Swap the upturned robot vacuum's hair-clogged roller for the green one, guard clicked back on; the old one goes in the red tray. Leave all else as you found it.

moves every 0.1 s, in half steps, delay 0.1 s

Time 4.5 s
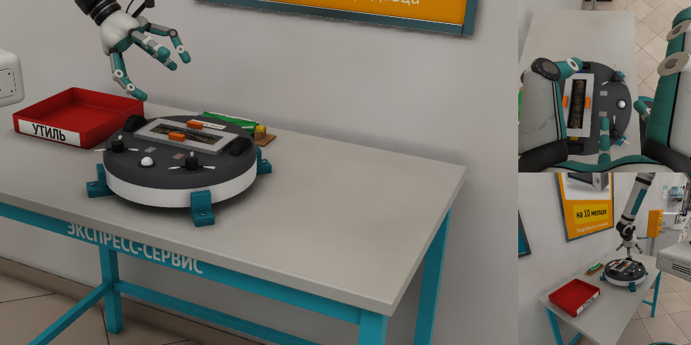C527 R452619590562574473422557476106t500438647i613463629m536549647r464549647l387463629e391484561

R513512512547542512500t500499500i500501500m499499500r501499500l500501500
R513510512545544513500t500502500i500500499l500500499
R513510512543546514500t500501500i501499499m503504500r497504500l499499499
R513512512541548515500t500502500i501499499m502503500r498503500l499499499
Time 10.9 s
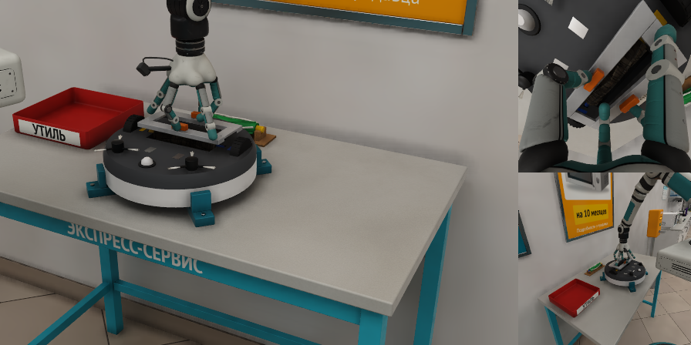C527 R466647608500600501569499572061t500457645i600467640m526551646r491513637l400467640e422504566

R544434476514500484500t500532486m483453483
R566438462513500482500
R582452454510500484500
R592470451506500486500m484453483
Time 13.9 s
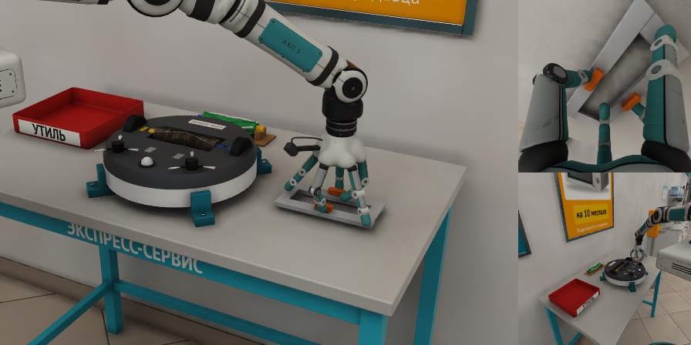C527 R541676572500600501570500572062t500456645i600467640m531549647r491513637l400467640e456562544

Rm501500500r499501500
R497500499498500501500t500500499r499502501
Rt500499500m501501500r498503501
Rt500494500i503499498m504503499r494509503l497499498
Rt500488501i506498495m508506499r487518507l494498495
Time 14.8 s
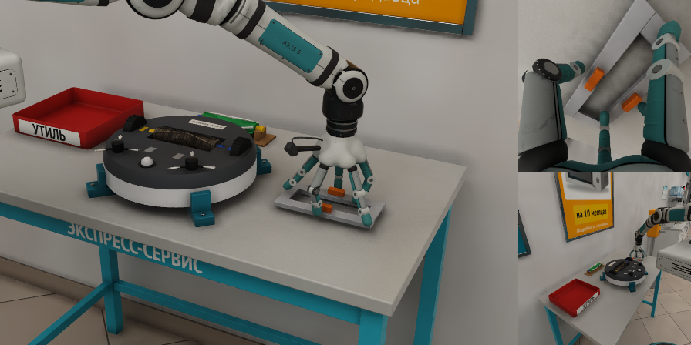C527 R541676572500600500570500572100t500441646i603466637m541557646r473537645l397466637e456563544

R497480499i505498496m499497500r496506500l495498496
R497460499501500497500t500501500i508497492m499499500r501499500l492497492
R497438499503500492500t500505500m498497500r504495500
R496424500505500484500t500508500m496494500r506492500
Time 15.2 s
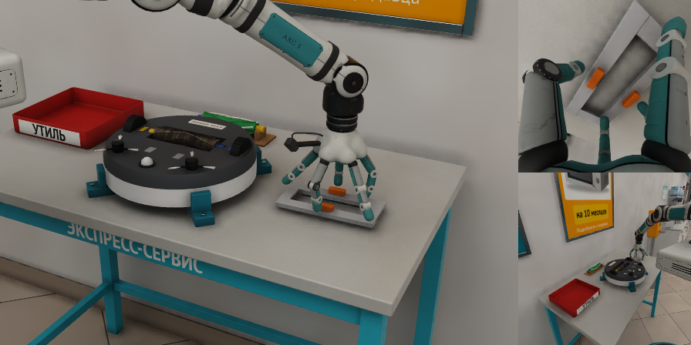C527 R541671572501600500570499572106t500442646i608465634m540555646r467546647l392465634e456553544

R493412499509500478500t500510500m494492500r507491500
R487404502509498473500t500511500m494491500r507490500
R470408511507496474500t500511500m493491500r507490500
R439422526506494481500t500511500m493491500r507490500
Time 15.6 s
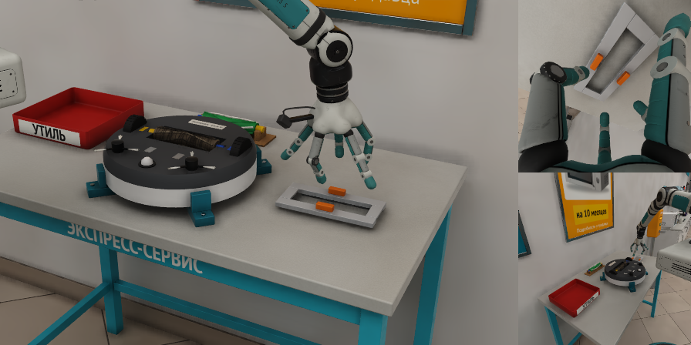C527 R540654572516599505568485572085t500452647i608465633m535548646r474536647l392465633e452532543

R416444538503492489500t500511500m493490500r507491500
R404464545501490497500t500511500m493490500r503496500
R399480549499488503500t500505500m493490500r503496500
R399490549498488505500t500504500m493491500
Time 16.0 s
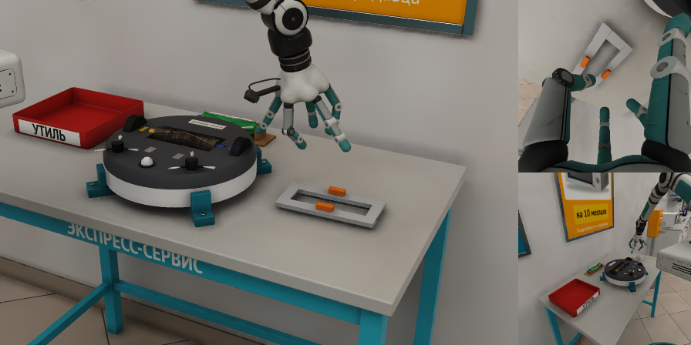C527 R525642579525596509562476575058t500466647i608465633m526537646r481526647l392465633e441511546

R399496549497488508500m493491500
R399498549497488511500t500504499i504499496m499498499r502497499l496499496
R399498549497488511500t500513495i502500498m496493497r507491496l498500498
R398500547497488511500t500500501i505499496m499498500r499500500l495499496
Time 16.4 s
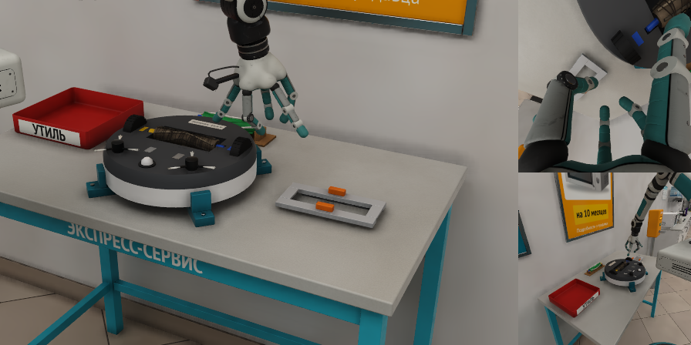C527 R504641590520598509556481581045t500471646i608465633m519527646r483524647l392465633e432503551

R399504549497488511500t500496502r498502501
R399506549495490512500t500496502m501502501r498503501
R401508548493488513500t500497501m499499501r499502501
R403514547492488515500t500499500
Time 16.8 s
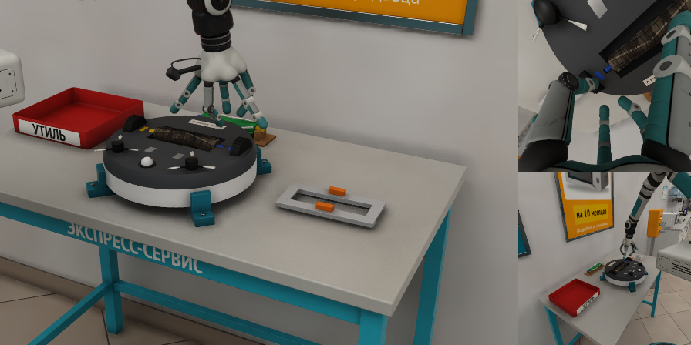C527 R479642602511599507550489586042t500472647i611464631m519525646r484522646l389464631e422499560

R416516543492490515500i502499498l498499498
R437516530491494513500
R463510516493496508500
R485502505
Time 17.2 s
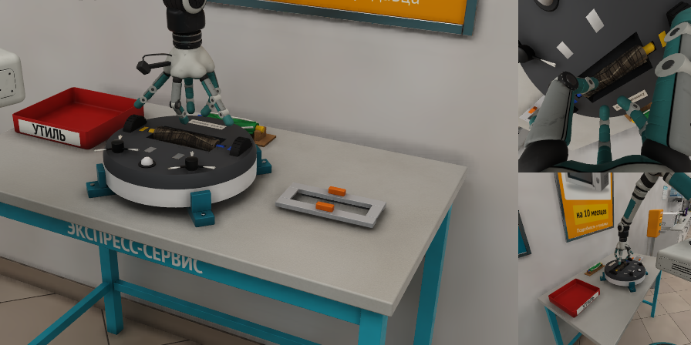C527 R464645610502600501545498589042t500471647i613464629m518524647r483523647l387464630e419501565

hold
R500498496501500502500
hold
hold
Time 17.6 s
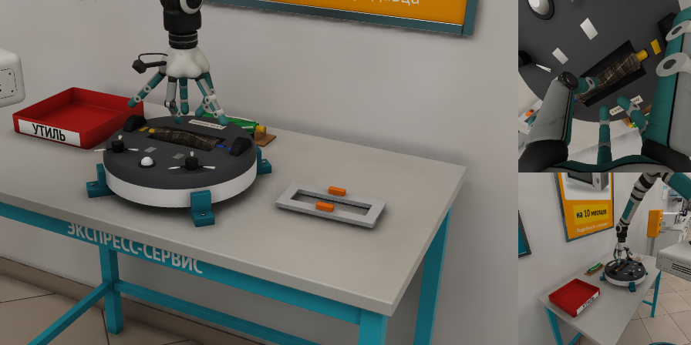C527 R462646611500600500544500590042t500471647i613463629m517524647r483523647l387463629e419502566

R501516497
R501532497
R501540497
R502538499
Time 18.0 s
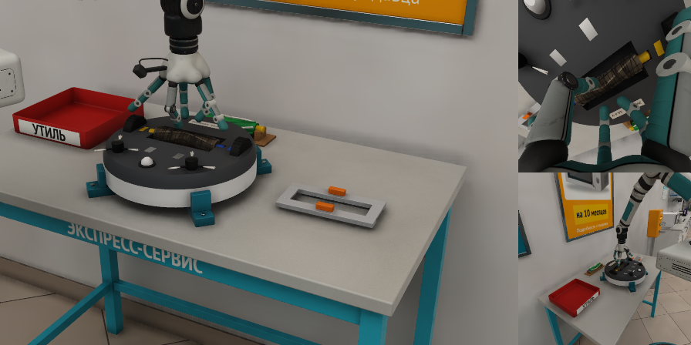C527 R462649611499600500544501590042t500471647i613463629m517524647r483523647l387463629e420504568

R499532498
R498526496
R501520497
R501520497
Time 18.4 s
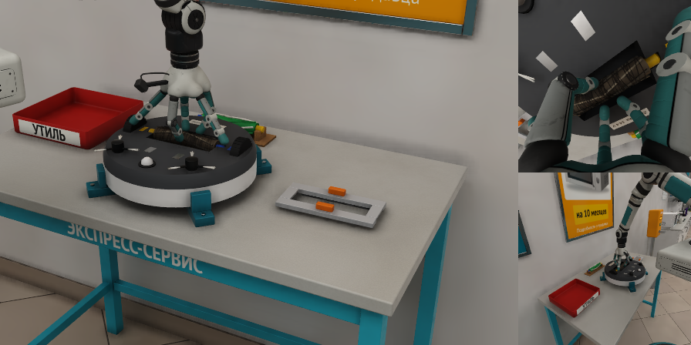C527 R462657611500600500544500590042t500471647i613463629m517524647r483523647l387463629e423509570

hold
hold
R499500498
Rt500502500m499499500r501499500
Rt500505500m497497500r503496500
